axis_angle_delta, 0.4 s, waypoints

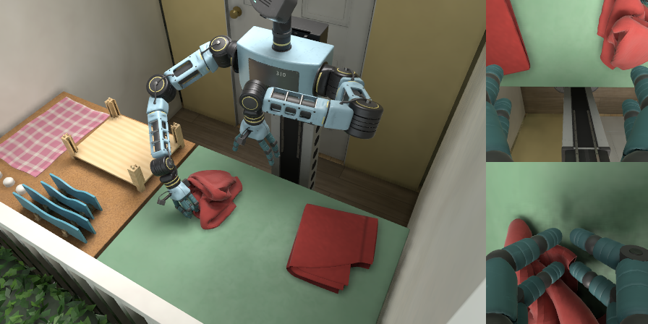R 517 -149 23, 9 49 -87, -16 -85 -50, 6, tips 19 -12 130, 19 10 129, -19 10 129, -19 -10 129. L 402 87 371, 0 0 -100, 0 -100 0, 112, tips 19 66 131, 19 -66 131, -19 -66 131, -19 66 131. Base. Camera 1150 541 1282, -56 -38 -74, -51 86 -6

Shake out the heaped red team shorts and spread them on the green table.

right position: 0.1 0.5 -0.3; gripper: 0.0; thumb: 0.0 1.0 -0.3; index: 0.0 -1.4 -0.6; middle: 0.0 -1.4 -0.6; ring: 0.0 1.4 -0.6
left position: 0.0 0.0 0.0; rotation: -0.47 -0.88 0.04 0.1
base: 0.0 0.0 0.0
